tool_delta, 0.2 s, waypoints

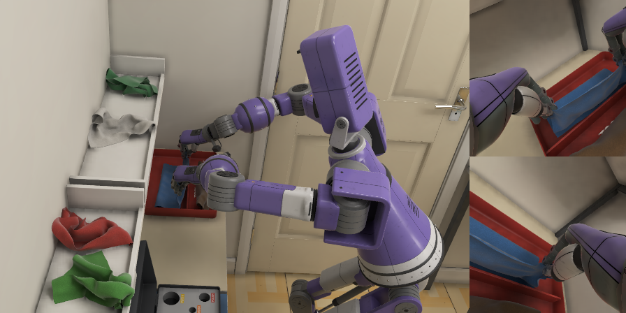R -67 1220 1644, -15 97 20, -96 -19 18, 0, tips 13 45 123, 21 50 126, 2 49 127, -13 46 122. L -63 1209 1446, -13 96 24, 95 19 -23, 0, tips 14 -51 123, 24 -52 126, 4 -51 126, -13 -47 122. Base. Camera 1305, 6 59 80, 100 -9 0

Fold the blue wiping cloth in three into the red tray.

R504506508501501500500t507531482i497478489m504488493 L495493510498500500500t504474487i495518492m501510494r500500500 B500500500
